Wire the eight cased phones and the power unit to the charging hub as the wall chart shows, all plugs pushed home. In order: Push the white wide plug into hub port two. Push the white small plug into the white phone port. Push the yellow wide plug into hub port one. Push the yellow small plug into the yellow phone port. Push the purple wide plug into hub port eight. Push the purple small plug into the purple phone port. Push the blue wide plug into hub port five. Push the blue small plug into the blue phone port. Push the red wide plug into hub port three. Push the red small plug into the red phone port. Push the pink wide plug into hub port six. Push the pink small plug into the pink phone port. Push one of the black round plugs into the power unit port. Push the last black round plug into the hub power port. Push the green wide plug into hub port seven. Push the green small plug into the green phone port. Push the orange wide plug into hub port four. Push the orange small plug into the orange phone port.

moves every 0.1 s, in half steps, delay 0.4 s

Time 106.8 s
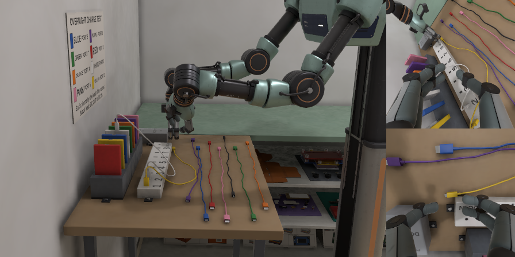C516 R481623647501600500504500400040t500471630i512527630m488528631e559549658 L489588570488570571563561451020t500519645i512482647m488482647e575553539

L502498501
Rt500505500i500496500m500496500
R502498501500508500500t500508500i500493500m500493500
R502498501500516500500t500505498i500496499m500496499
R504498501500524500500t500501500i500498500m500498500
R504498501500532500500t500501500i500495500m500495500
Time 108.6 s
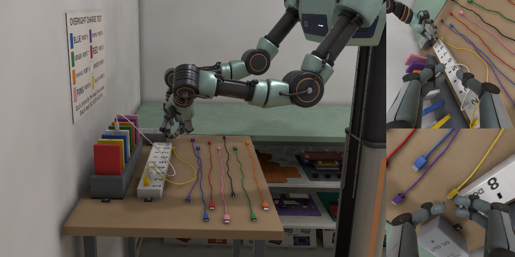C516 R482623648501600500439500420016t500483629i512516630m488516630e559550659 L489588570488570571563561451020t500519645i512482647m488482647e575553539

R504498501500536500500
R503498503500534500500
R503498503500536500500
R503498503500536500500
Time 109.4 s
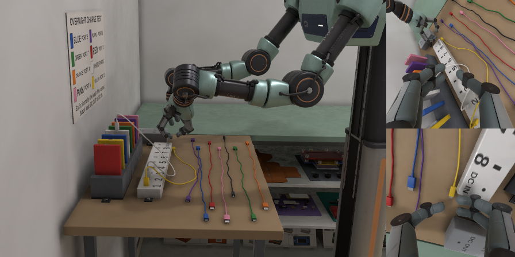C516 R482623649500600500407500464019t500482630i512517631m488517630e560550659 L489588570488570571563561451020t500519645i512482647m488482647e575553539

R504498501500536500500
R503498503500536500500
R503498503500536500500
R502496501500536500500
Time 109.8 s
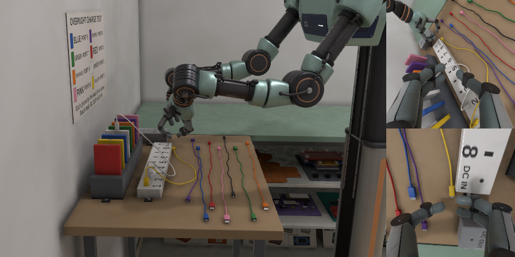C516 R482623649500600500400500491019t500482630i512517631m488517630e560550659 L489588570488570571563561451020t500519645i512482647m488482647e575553539

R502496501500528500500
R502498501500520500500
R504498501500510500500
hold
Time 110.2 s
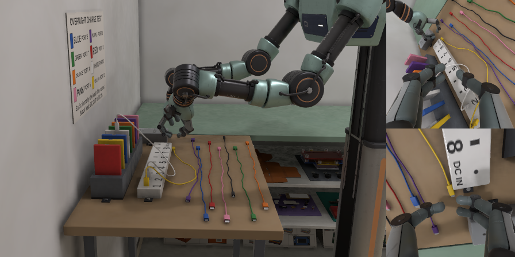C516 R482623649501600500402501518019t500482630i512517631m488517631e560550660 L489588570488570571563561451020t500519645i512482647m488482647e575553539

hold
hold
hold
hold
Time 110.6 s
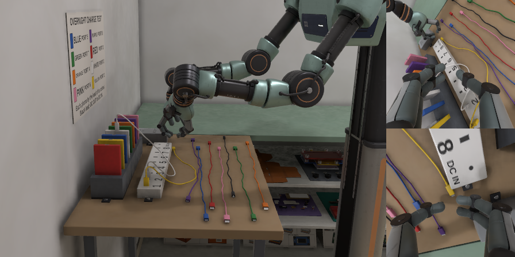C516 R482623649501600500405501531019t500482630i512517631m488517631e560550660 L489588570488570571563561451020t500519645i512482647m488482647e575553539

R502498501
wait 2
R502510501499502502500
R503522499
R503534499500504500500
R502540501500504500500
R502534501
R502524501
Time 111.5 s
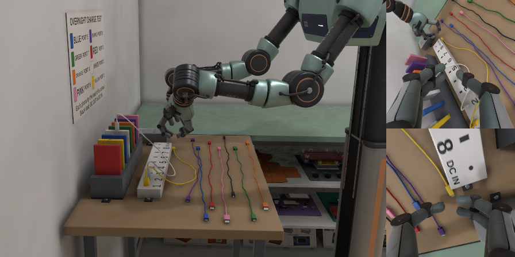C516 R482624649500600500405500531019t500482630i512517631m488517631e560550660 L489588570488570571563561451020t500519645i512482647m488482647e575553539

R502516501
R502510501
R504504500500502500500
hold
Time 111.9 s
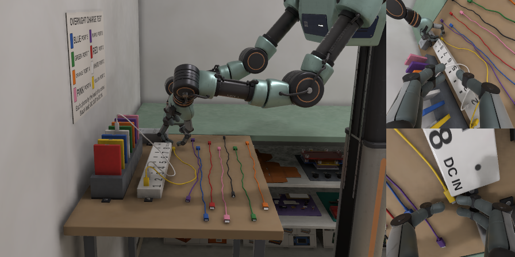C516 R482632649501600500406501533019t500482630i512517631m488517631e557548660 L489588570488570571563561451020t500519645i512482647m488482647e575553539

hold
hold
hold
hold
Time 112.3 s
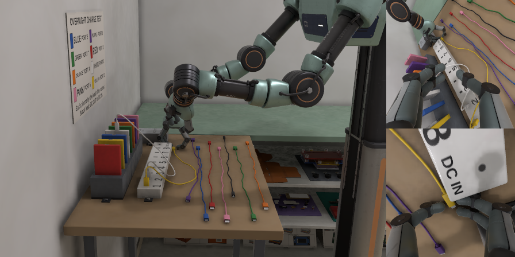C516 R482635649500600500406500534018t500482630i512517630m488517631e555547660 L489588570488570571563561451020t500519645i512482647m488482647e575553539

hold
R504500501i500501501
Rt500506500i500496500m500495500
Ri500495500
Rm500495500
Rt500503500i500495500m500495500
Rt500503500i500495500m500495500
R504498500t500498500i500501500m500495500
Rm500495500
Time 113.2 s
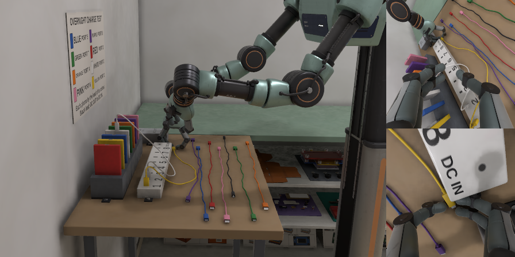C516 R482635649500600500406500534012t500486630i512515630m488514631e556547660 L489588570488570571563561451020t500519645i512482647m488482647e575553539

Rt500500499i500499499m500500499
Rt500505498i500496499m500498499
R503500499t500508495i500493497m500497497
Rt500508495i500493497m500495497
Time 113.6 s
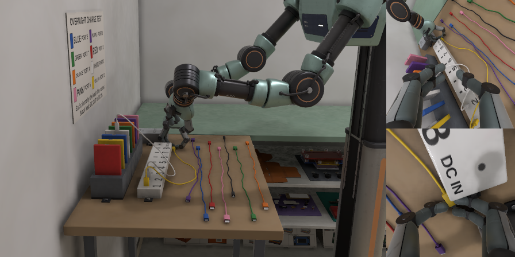C516 R482635649500600500406500534006t500487630i512513631m488509631e556547660 L489588570488570571563561451020t500519645i512482647m488482647e575553539

Rt500508495i500492496
R502498501t500509495i500491496m500498499
Rm500498499
Ri500490496
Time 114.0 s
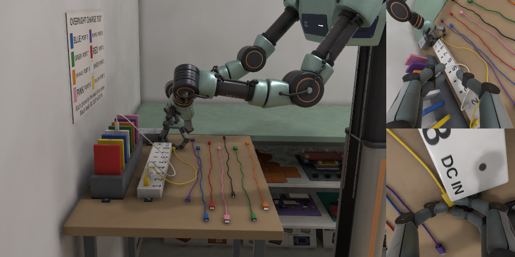C516 R482635649500600500406500534005t500488629i512513630m488506630e556547660 L489588570488570571563561451020t500519645i512482647m488482647e575553539

hold
hold
R502496501 L498498506
R502488501 L494500510
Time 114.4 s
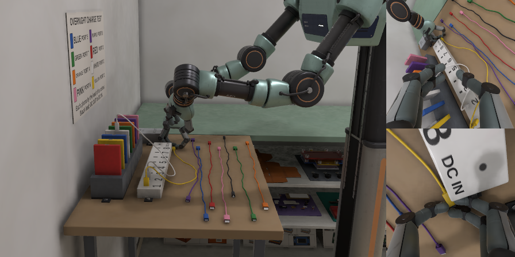C516 R482635649500600500406500534002t500488629i512513631m488502627e556547660 L489588570488570571563561451020t500519645i512482647m488482647e575553539

R504476500t500507496m500500501 L490500513
R508464501t500505497i500492496m500502502 L487500516
R517446500t500504498 L486500518
R524432499 L486500520
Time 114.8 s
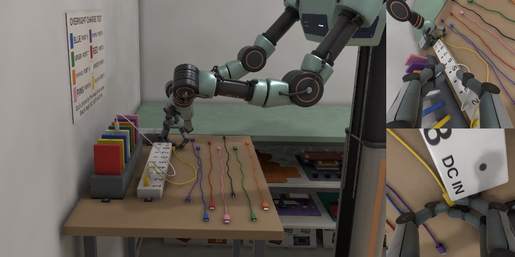C516 R482635649500600500406501534002t500489629i512513631m488502627e556547660 L489588571488570571563561451020t500519645i512482647m488482647e575553539

R523432485494500500500 L486500520
R517442468486500497500t500506497i500491496m500499500 L485500518
R508456447477502493500t500507496i500491495m500499499 L485500518
R499466431469504492500t500506497 L485500518
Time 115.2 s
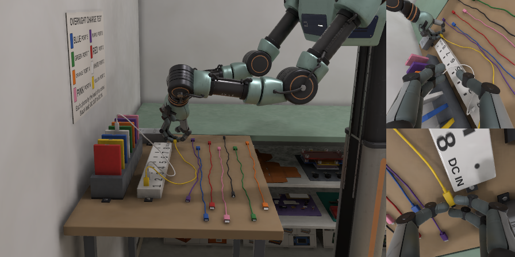C516 R484626649500600500406500534002t500489630i512513631m488503628e561551660 L485589574488570571563561451020t500519645i512482647m488482647e572551542

R496470423464504493500t500504497i500492496m500501500 L484500519
R497472424464504493500t500503498m500502501 L486502520
R497470426466502493500 L486500518
R499470425465502495500t500504498 L486500518
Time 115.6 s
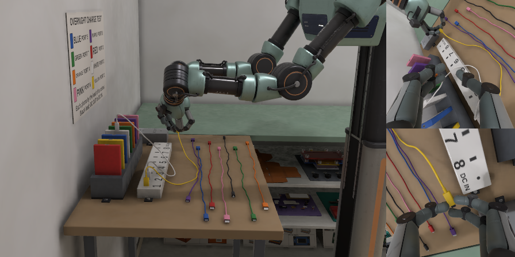C516 R487614640502599487406507534002t500489630i512513632m488503628e565554658 L482589579488569571562561451020t500519645i512482647m488482647e568549545

R498470422464504494500 L486498518
R500472423464504493500 L486500518
R497472424464504493500 L484500519
R499474426466502493500 L485500518
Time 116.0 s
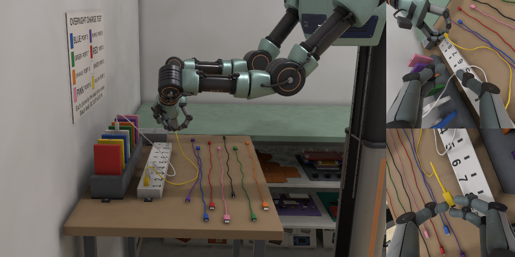C516 R485608623507592462408520533003t500489630i512513631m488504629e561551657 L478590583488570571563561451020t500519645i512482647m488482647e565546547

R499478442472502495500m500499500 L488500515
R501482458479502498500 L494500510
R502488479489502500500 L500496506
R502494494
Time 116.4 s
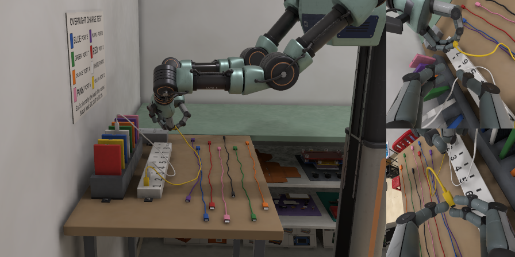C516 R484602605510578439410533528003t500489630i512513631m488504629e558548655 L474591587488570571563561451020t500519645i512482647m488482647e561543549

R504498501498500499500m500501500
R504498501
hold
hold
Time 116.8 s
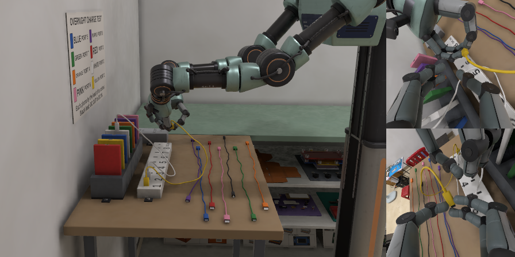C516 R484599597510570429411538525003t500489630i512513631m488504629e556546653 L472591589488570571563561451020t500519645i512482647m488482647e559540550

hold
hold
hold
hold
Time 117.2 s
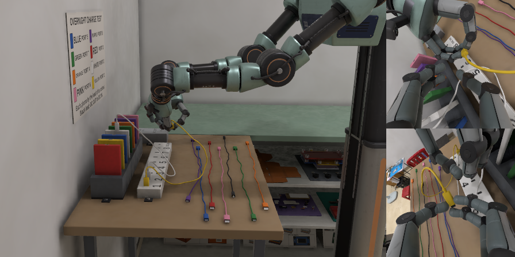C516 R484599597511570429411539524003t500489630i512513631m488504629e555545653 L472591589488570571563561451020t500519645i512482647m488482647e559540550

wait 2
L512498502504498501500
L520500504505496504500
L531502503509494505500
L536502506512494507500
L536504506512494507500
L532504506510494508500
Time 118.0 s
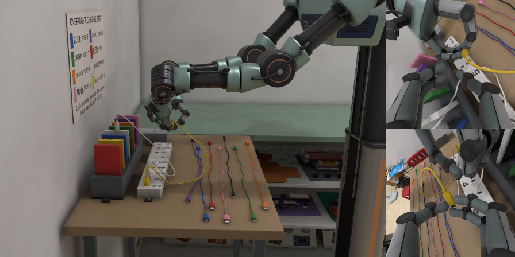C516 R484599597511570429411539524003t500489630i512513631m488504629e555545653 L473591589488569571563561452020t500519645i512482647m488482647e560541550

L521504506507496505500
L510504506t500496500i500504500m500505500
L504504506502500501500t500495500i500505500
L503504508t500495500i500505500m500506500
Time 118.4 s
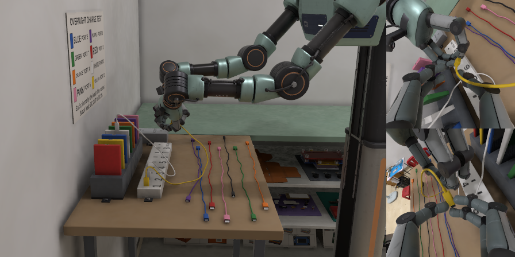C516 R484599597511570429411539524003t500489630i512513631m488504629e555546653 L479592590481563576562567459020t500519645i512482647m488482647e570550550

L502502505t500495500i500505500m500506500
L503502503t500495500i500505500m500506500
L503500503t500495500i500506500m500506500
L503500503t500500499i500506500m500506500
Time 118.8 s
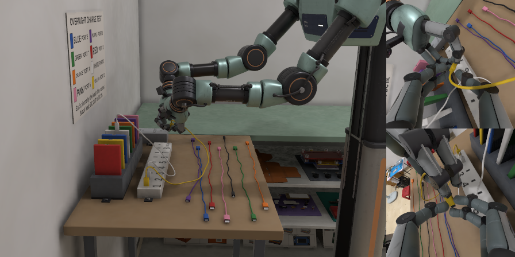C516 R484599597511570429411539524003t500489630i512513631m488504629e555545653 L482593591478560577561570463014t500516646i512485647m488485647e574553551

Lt500501500i500501500m500506500
Li500500499m500506500
Lt500493497i500507497m500504497
L503500503t500481491i500516493m500512493
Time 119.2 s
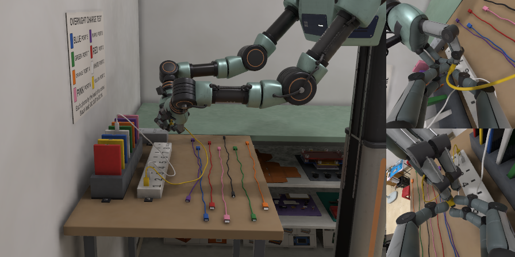C516 R484599597511570429411538524003t500489630i512513631m488504629e555545653 L482594592479560577561570463003t500511646i512490647m488492647e574553551

Lt500472484i500524488m500519488
Lt500471482i500526486m500519488
hold
L501498503m500515490
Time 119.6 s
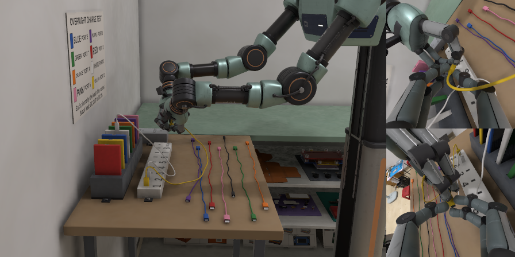C516 R484599597511570429411539524003t500489630i512513631m488504629e555545653 L482594592479560577561570463000t500512645i512491647m488498647e574553551

hold
L503500503
Ri500491495m500499500
Rt500505497i500490494m500498499 L503500503
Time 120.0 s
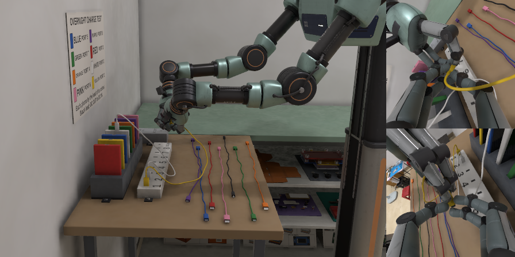C516 R484599597511570429411538524003t500489630i512513631m488504629e555545653 L482595592479560577561570463000t500507644i512491647m488504643e574553552

Rt500506497
Rt500507496i500489493m500498499
Rt500508496i500488493m500498499
Rm500498499
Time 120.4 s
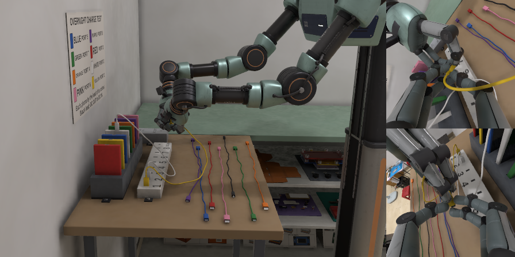C516 R484600597511570429411539524003t500489630i512513631m488504629e555545653 L482595592479560577561570463000t500507643i512491647m488504643e574553552

Rt500506496i500490494
Rt500502499i500496498m500501500
Rt500499500i500501500m500502501
Rt500497500i500502500m500504501
Rt500496500i500503500m500504501
Rt500495500i500504500m500505500
Rt500493499i500507499m500515501
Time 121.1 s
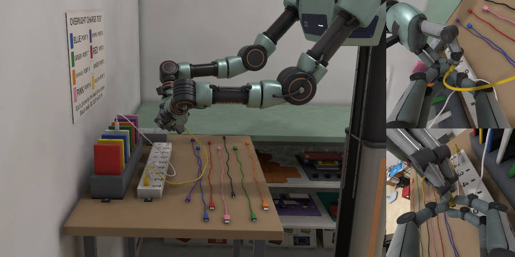C516 R484600597511570429411539524001t500489630i512513631m488501627e555546654 L482595592479560577561570463000t500507643i512491647m488504643e574553552

Ri500504499m500518502
Ri500501499m500513502
Ri500499500m500508502
Rm500500501
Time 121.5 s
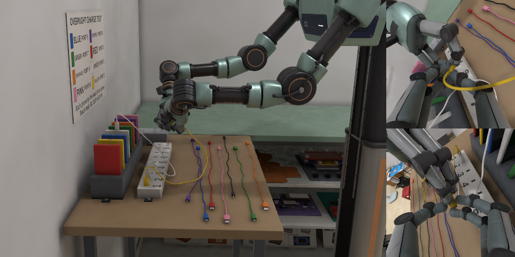C516 R484599597511569429411539524008t500485630i512517632m488505628e555545653 L482595593479560577561570463000t500507643i512491647m488504643e574553552

Rm500498501
hold
hold
R503498503
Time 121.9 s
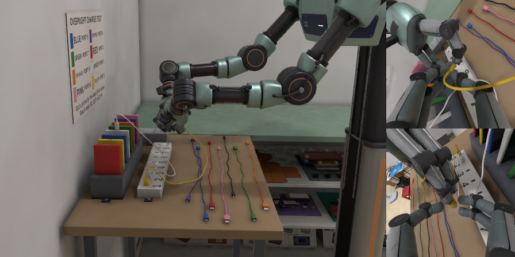C516 R484599597511570429411539524024t500480629i512520631m488521630e555545653 L482595593479560577561570463000t500507643i512491647m488504643e574553552

R503500510
R504502519
R503506531
R502506539
R501504535
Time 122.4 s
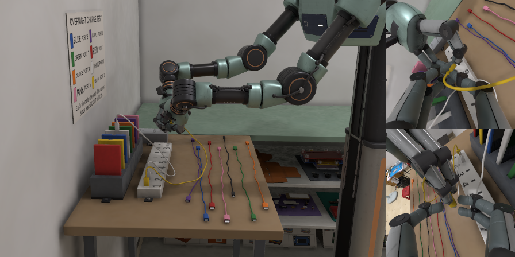C516 R484599597511570429411539524023t500480629i512519631m488519631e555545653 L482595593479560577561570463000t500507643i512491647m488504643e574553552

R501504524
R503502514
hold
hold
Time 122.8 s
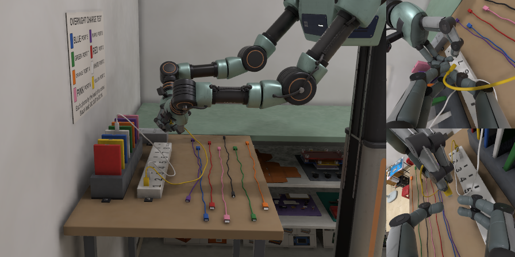C516 R484601603511570429411539524023t500480629i512519631m488519631e556547657 L482595593479560577561570463000t500507643i512491647m488504643e574553552

hold
hold
hold
hold
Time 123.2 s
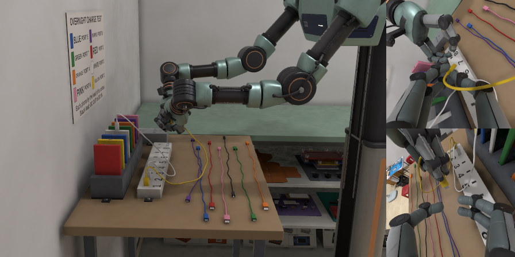C516 R484602607511570429411538524023t500480629i512519631m488519631e556547659 L482595593479560577561570463000t500507643i512491647m488504643e574553552

B500500496
B500500484
B499500467
B499500452
B499499441
B499499435
B499500434
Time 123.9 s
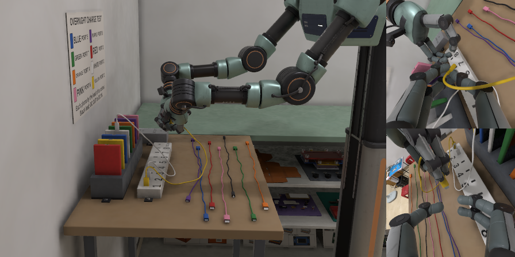C516 R484602609509570429411538526023t500480629i512519631m488519631e557547660 L482595595480560578560570462000t500507643i512491647m488504643e573553553

B499500438
B499500445
B499500458
B500500474
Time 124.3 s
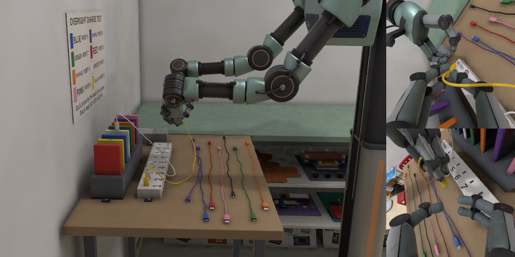C516 R486602634497570428417539541023t500480629i512519631m488519631e567547672 L481595621493560580553570452000t500507643i512491647m488504643e565553564

hold
hold
hold
hold
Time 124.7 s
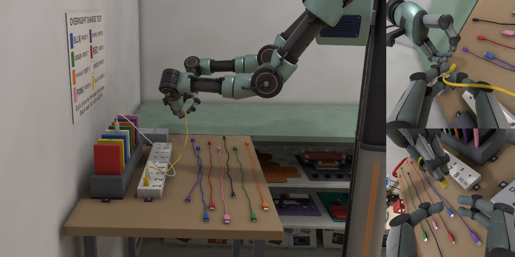C516 R492602658485569430425539554023t500480629i512519631m488519631e578547682 L486595645507560580544570444000t500507643i512491647m488504643e558553575

hold
hold
hold
hold
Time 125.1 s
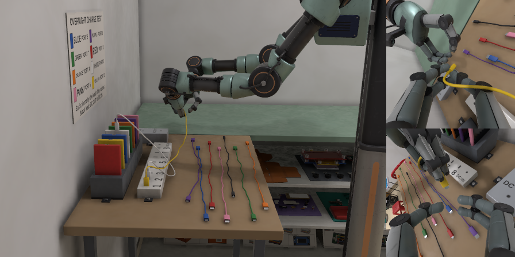C516 R493602660484570430426539555023t500480629i512519631m488519631e579547683 L486595648508560580543570443000t500507643i512491647m488504643e557553576

R509502505504500500500 L496492477497498501500
R518506515508498501500 L489486451492494503500
R527510524513498501500 L484482425488492504500
R533512530516496502500 L479478406484490507500
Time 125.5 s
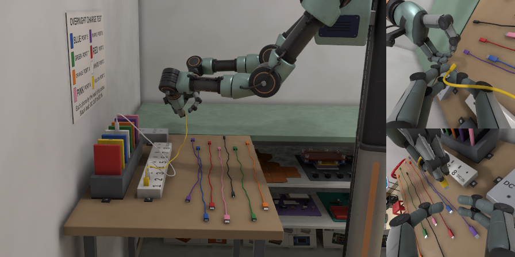C516 R493602660484570430426539555023t500480629i512519631m488519631e579547683 L486595648508560580543570443000t500507643i512491647m488504643e557553576

R537516532519496501500 L476476396483490506500
R534516533519496501500 L474474396483490506500
R534514533519498501500 L473474397483490506500
R536510533519498501500 L475476400483488506500
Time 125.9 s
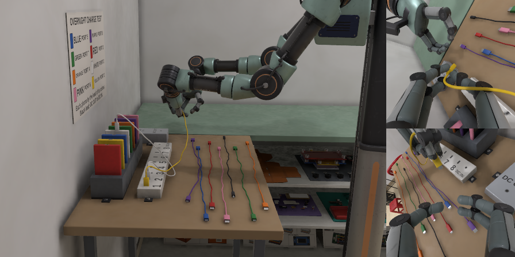C516 R496603663485573434425535556023t500480629i512519631m488519631e582549683 L483593638504564577544568441000t500507643i512491647m488504643e558555571

R538508534520498499500 L475476400483488506500
R538506534520498499500 L475476398483490506500
R539506532520498499500 L475476398483490506500
R540504535520498499500 L473474397483488506500
